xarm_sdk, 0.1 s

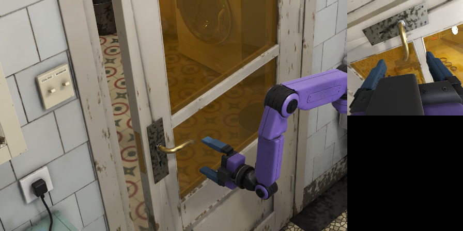R 537 80 934, 77 -64 0, -11 -13 99, 94. Camera 444 1365 2048, 11 -80 -60, -99 -7 -9
arm.set_servo_cartesian([536.6, 79.8, 933.9, 89.9, -9.8, 50.2])
arm.set_gripper_position(850)

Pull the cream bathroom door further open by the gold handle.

arm.set_servo_cartesian([537.9, 78.2, 934.0, 90.0, -9.8, 50.2])
arm.set_gripper_position(488)
